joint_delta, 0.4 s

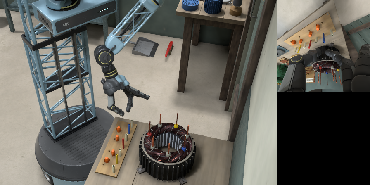R joints -46 74 -47 140 -36 -61 -26, 538 -2 954, 43 6 -90, -6 100 4, 12, tips 0 -21 175, 30 120 161, 0 15 176, -30 120 161. Torso joints 759. Base. Camera 1484 -677 2140, -57 46 -68, 62 78 1

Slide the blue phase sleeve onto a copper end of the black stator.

R513543542462560503513506t500499501i500505495m500505502r500505495 B500500500
